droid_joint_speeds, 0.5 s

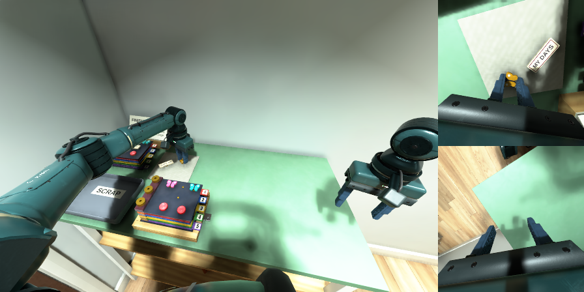R joints 100 55 -102 110 94 -84 64, 434 -240 938, 1 0 -100, 16 99 0, 68. L joints 69 36 -70 54 72 -87 -4, 587 331 820, -1 0 -100, 35 94 -1, 24. Torso joints 369. Base. Camera 112 24 1310, 76 22 -61, 28 -96 0

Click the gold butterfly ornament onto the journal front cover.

[0.00, 0.00, 0.00, 0.00, 0.00, 0.00, 0.00, 0.38, 0.03, 0.02, 0.01, 0.04, 0.00, -0.05, 0.04, 0.90, 0.000, 0.000, 0.000, 0.000]
